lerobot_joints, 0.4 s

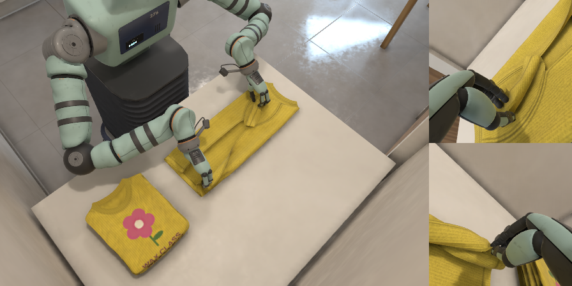R joints 60 44 -50 115 50 -119 120, 579 -150 52, 28 -8 -96, 92 -27 29, 0, tips 13 39 102, 18 46 105, 3 44 104. L joints 37 50 -32 136 56 -114 100, 474 189 31, 12 0 -99, -99 -4 -12, 16, tips 13 -25 105, 18 -53 105, 3 -54 105. Torso joints 157. Base. Camera 861 -428 996, -33 36 -87, 69 73 4
{"right_j1.pos": 60.4, "right_j2.pos": 43.8, "right_j3.pos": -50.1, "right_j4.pos": 115.0, "right_j5.pos": 50.4, "right_j6.pos": -119.0, "right_j7.pos": 119.9, "right_grip.pos": 0, "right_thumb_x.pos": 13.1, "right_thumb_y.pos": 39.1, "right_thumb_z.pos": 101.6, "right_index_x.pos": 17.5, "right_index_y.pos": 45.5, "right_index_z.pos": 105.0, "right_middle_x.pos": 3.3, "right_middle_y.pos": 44.4, "right_middle_z.pos": 103.5, "left_j1.pos": 37.1, "left_j2.pos": 50.5, "left_j3.pos": -32.1, "left_j4.pos": 135.6, "left_j5.pos": 56.4, "left_j6.pos": -113.7, "left_j7.pos": 99.5, "left_grip.pos": 20, "left_thumb_x.pos": 12.6, "left_thumb_y.pos": -24.8, "left_thumb_z.pos": 104.6, "left_index_x.pos": 17.8, "left_index_y.pos": -53.2, "left_index_z.pos": 105.1, "left_middle_x.pos": 3.4, "left_middle_y.pos": -53.8, "left_middle_z.pos": 105.4, "t1.pos": 156.8, "forward.pos": 0.0, "left.pos": 0.0, "turn_left.pos": 0.0}

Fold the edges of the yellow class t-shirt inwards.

{"right_j1.pos": 58.2, "right_j2.pos": 44.7, "right_j3.pos": -51.9, "right_j4.pos": 118.2, "right_j5.pos": 45.6, "right_j6.pos": -118.4, "right_j7.pos": 120.8, "right_grip.pos": 0, "right_thumb_x.pos": 16.2, "right_thumb_y.pos": 60.2, "right_thumb_z.pos": 89.5, "right_index_x.pos": 16.7, "right_index_y.pos": 27.1, "right_index_z.pos": 96.0, "right_middle_x.pos": 4.0, "right_middle_y.pos": 37.8, "right_middle_z.pos": 100.2, "left_j1.pos": 39.0, "left_j2.pos": 48.8, "left_j3.pos": -31.3, "left_j4.pos": 136.1, "left_j5.pos": 65.4, "left_j6.pos": -123.5, "left_j7.pos": 106.5, "left_grip.pos": 20, "left_thumb_x.pos": 12.0, "left_thumb_y.pos": -24.9, "left_thumb_z.pos": 105.0, "left_index_x.pos": 18.0, "left_index_y.pos": -53.9, "left_index_z.pos": 105.1, "left_middle_x.pos": 3.4, "left_middle_y.pos": -53.8, "left_middle_z.pos": 105.7, "t1.pos": 156.9, "forward.pos": 0.0, "left.pos": 0.0, "turn_left.pos": 0.0}
